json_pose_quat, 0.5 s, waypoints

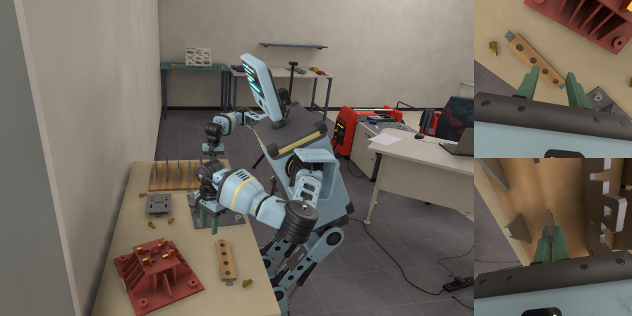R 354 -344 911, 0 0 -100, 100 0 0, 6. L 441 355 1006, 0 0 -100, 57 -82 0, 44. Base. Camera 539 1297 1677, -17 -90 -40, -98 17 5
{"right": {"position": [0.354, -0.344, 0.911], "rotation": [0.003, 0.707, 0.707, 0.000], "gripper": 0.006}, "left": {"position": [0.441, 0.355, 1.006], "rotation": [0.001, -0.955, -0.298, -0.002], "gripper": 0.044}, "base": [0.000, 0.000, 0.000]}

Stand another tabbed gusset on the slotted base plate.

{"right": {"position": [0.387, -0.237, 0.974], "rotation": [0.003, 0.481, 0.877, 0.000], "gripper": 0.000}, "left": {"position": [0.441, 0.355, 1.005], "rotation": [0.002, -0.955, -0.298, -0.002]}}
